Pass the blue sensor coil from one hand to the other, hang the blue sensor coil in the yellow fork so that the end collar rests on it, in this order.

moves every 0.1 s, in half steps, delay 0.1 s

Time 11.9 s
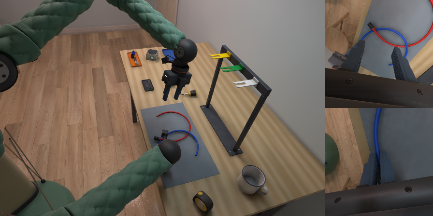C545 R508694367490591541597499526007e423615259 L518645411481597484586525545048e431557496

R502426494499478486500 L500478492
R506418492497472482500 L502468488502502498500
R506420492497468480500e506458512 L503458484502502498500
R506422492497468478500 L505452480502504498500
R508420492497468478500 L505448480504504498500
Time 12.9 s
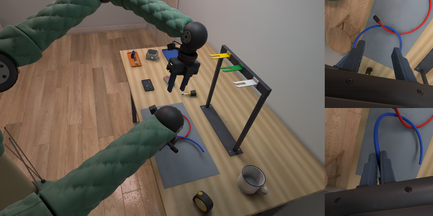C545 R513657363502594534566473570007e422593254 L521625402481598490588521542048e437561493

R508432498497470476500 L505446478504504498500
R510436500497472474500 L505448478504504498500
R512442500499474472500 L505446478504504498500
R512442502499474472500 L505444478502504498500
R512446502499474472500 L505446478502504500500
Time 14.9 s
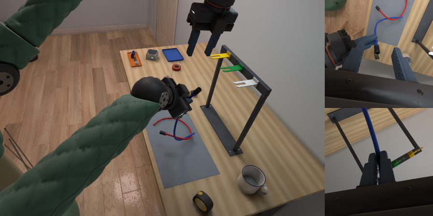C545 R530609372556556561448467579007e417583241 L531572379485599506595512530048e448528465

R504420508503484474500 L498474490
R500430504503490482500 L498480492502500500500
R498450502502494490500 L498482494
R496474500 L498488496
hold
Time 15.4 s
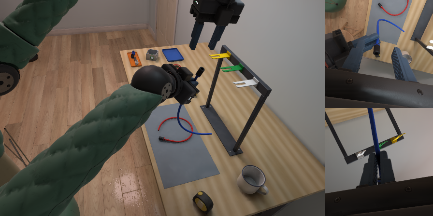C545 R531593374557545568435475572007e417584241 L532567377486599508595511529048e448524460

L496496500
hold
hold
hold
hold
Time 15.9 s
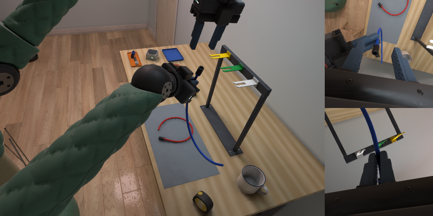C545 R531593374557545568435475572007e417584241 L532567377486599508595511529048e448524460

R494496502 L494496502
L494496502
hold
hold
hold
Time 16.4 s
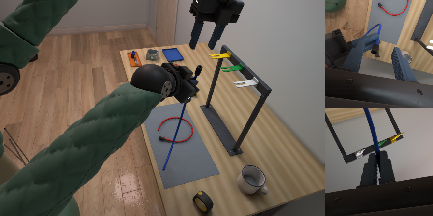C545 R531593374557545568435475572007e417583241 L532567377486599508595511529048e448524461

hold
hold
hold
hold
hold
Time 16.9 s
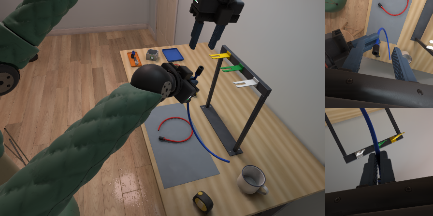C545 R531593374557545568435475572007e417583241 L532566377486599508595511529048e448524461

hold
hold
hold
hold
hold
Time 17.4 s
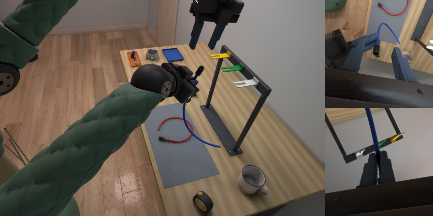C545 R531593374557545568435475572007e417583241 L532566377486599508595511529048e448524461

hold
hold
hold
hold
hold
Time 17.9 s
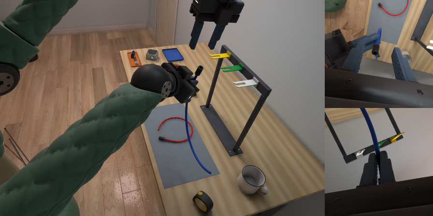C545 R531593374557545568435475572007e417583241 L532567377486599508595511529048e448524461

hold
hold
hold
hold
hold
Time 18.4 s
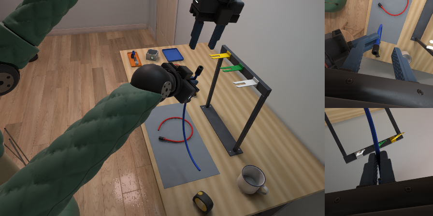C545 R531593374557545568435475572007e417583241 L532567377486599508595511529048e448524461

hold
hold
hold
hold
hold
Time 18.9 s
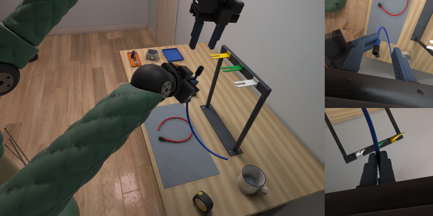C545 R531593374557545568435475572007e417583241 L532567377486599508595511529048e448524461

hold
hold
hold
hold
hold
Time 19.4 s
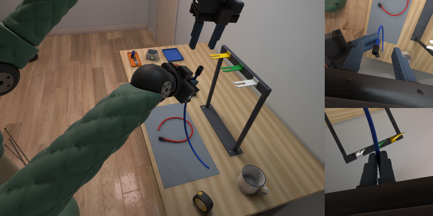C545 R531593374557545568435475572007e417583241 L532567377486599508595511529048e448524461

hold
hold
hold
hold
hold
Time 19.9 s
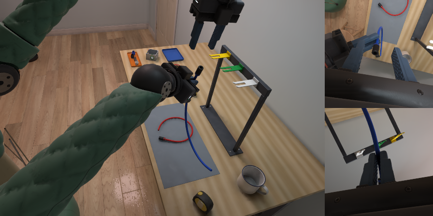C545 R531593374557545568435475572007e417583241 L532567377486599508595511529048e448524461

hold
hold
hold
hold
hold
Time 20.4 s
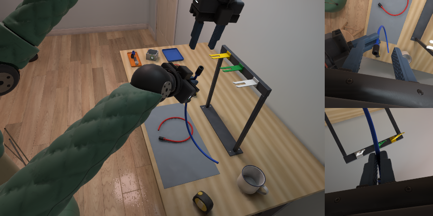C545 R531593374557545568435475572007e417583241 L532567377486599508595511529048e448524461

hold
hold
hold
hold
hold
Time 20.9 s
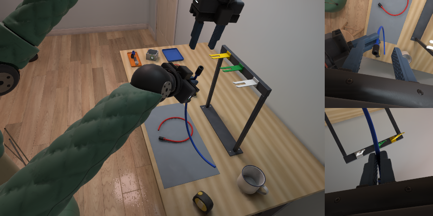C545 R531593374557545568435475572007e417583241 L532567377486599508595511529048e448524461

hold
hold
hold
hold
hold
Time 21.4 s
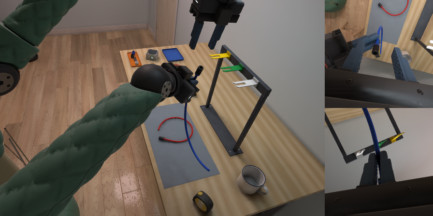C545 R531593374557545568435475572007e417583241 L532567377486599508595511529048e448524461

hold
hold
hold
hold
hold
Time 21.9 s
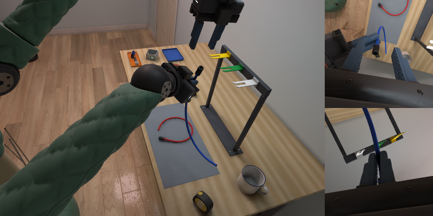C545 R531593374557545568435475572007e417583241 L532567377486599508595511529048e448524461

hold
hold
L496502492504502498497
L497512484508502498490
L499528470516502499500
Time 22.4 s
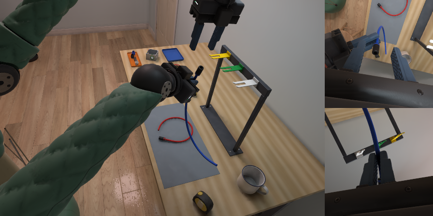C545 R531593374557545568435475572007e417583241 L532567376487599510595510529038e448523460

R496496498 L500542462522502499494
L497548470518502499500
L494548488512500498500
L494538504
R494494504 L494524508
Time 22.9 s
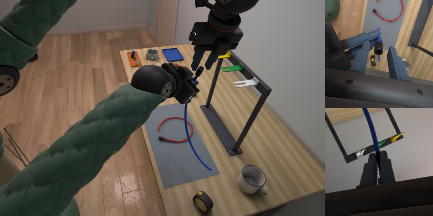C545 R531593374557545568435474572007e417584241 L532579370487596524596506529032e451519451

L494508504
L494500500500500500497
R496496496 L494496496
hold
L496496500500500500471
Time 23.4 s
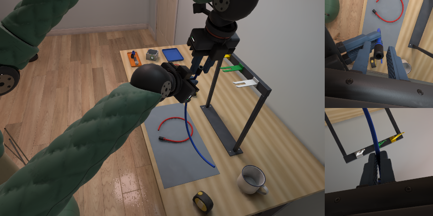C545 R531593374557545568435475572007e417583241 L532582371487596524596506529029e452520451

hold
L496496502
hold
L496496498
hold
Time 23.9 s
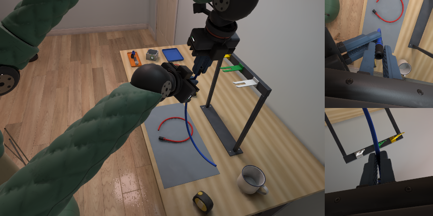C545 R531593374557545568435475572007e417583241 L532582371487596523596506529015e452521452

hold
hold
R496496500500500500538
hold
hold
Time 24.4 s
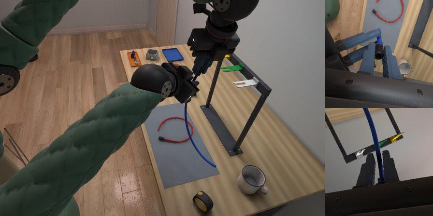C545 R531593374557545568435474572026e417583241 L532582371487596523596506529015e452520451

hold
R494496498
R486490489
R477482477 L496496502
R460470456 L497498514498500498500
